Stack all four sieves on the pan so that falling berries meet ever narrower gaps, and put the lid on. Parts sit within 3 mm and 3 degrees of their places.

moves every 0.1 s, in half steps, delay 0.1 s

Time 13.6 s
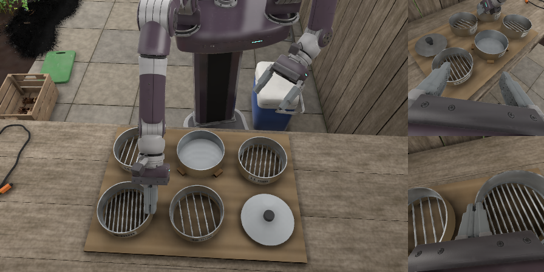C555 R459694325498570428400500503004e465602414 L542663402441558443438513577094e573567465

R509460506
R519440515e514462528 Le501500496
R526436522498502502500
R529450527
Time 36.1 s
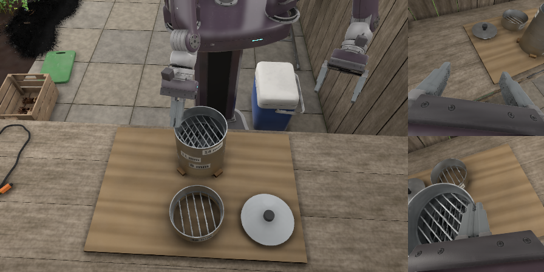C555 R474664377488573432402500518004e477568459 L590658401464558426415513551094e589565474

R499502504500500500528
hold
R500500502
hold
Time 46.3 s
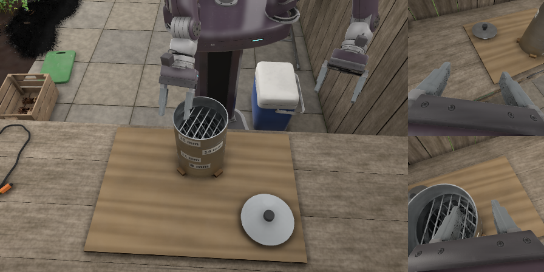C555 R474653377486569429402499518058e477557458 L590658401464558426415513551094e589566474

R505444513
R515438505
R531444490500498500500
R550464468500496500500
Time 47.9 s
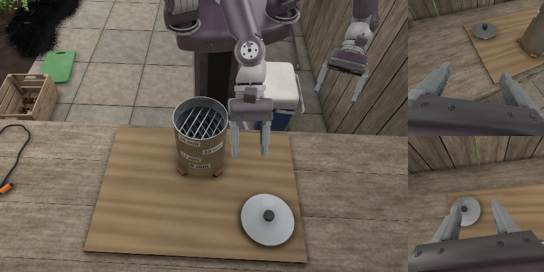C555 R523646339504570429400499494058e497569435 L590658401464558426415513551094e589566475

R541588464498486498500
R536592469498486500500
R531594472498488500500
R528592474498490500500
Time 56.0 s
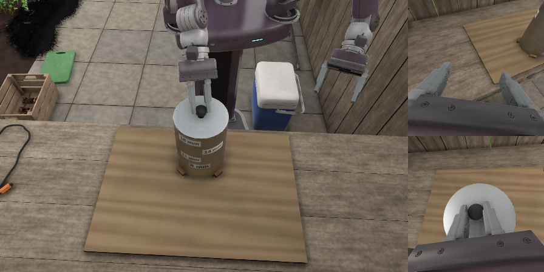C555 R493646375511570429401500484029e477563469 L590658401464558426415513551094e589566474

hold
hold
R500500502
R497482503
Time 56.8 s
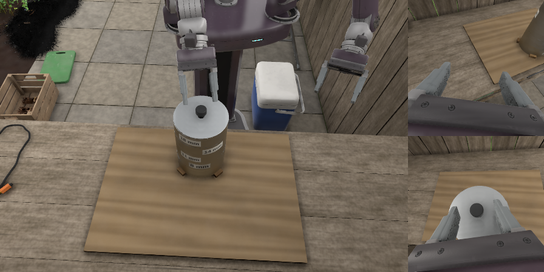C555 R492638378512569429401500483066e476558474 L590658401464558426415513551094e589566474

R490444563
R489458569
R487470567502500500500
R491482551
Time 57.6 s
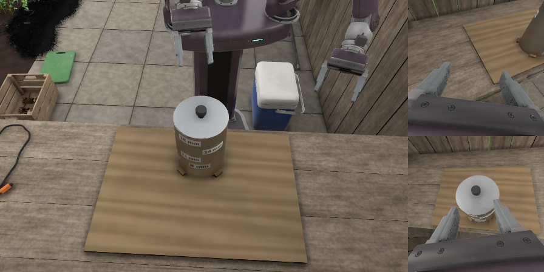C555 R489625397513569429401500483066e472549497 L590658402464558426415513551094e589566474

hold
Re501488494 Le500500502
hold
hold
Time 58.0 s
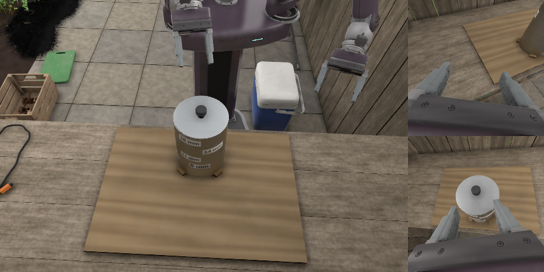C555 R489625397512569429401500483066e472548496 L590657402464558426415513551094e589566475

R498500502
hold
hold
R500498502
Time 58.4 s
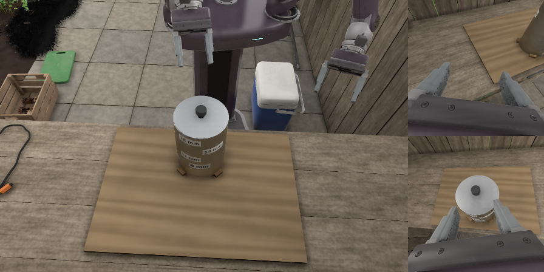C555 R489625397512569429401500483066e473548496 L590658402464558426415513551094e589566475

hold
hold
hold
hold
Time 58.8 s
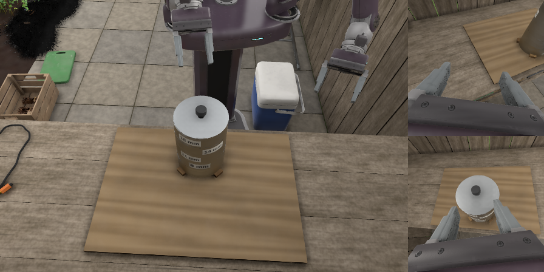C555 R489625397512569429401500483066e472548496 L590658402464558426415513551094e589566475

hold
hold
hold
hold
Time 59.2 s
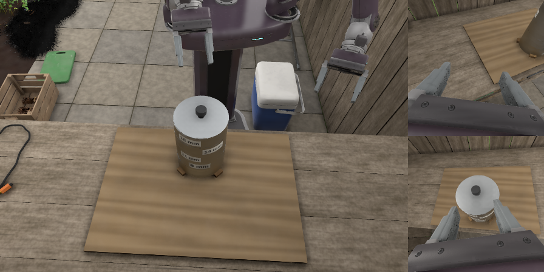C555 R489625397512569429401500483066e472548496 L590658402464558426415513551094e589566475

done
